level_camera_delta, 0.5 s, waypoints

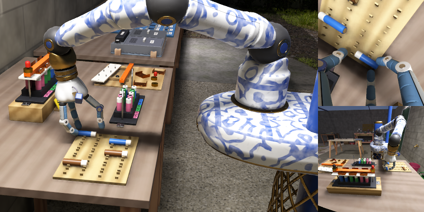R -196 519 1052, 21 98 1, -98 20 8, 53, tips 0 -61 146, 18 10 147, -18 10 147. Base. Camera 557, 2 39 92, 100 -5 0

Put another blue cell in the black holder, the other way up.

R500510500498501469499t500500500i500500500m500500500 B500500500
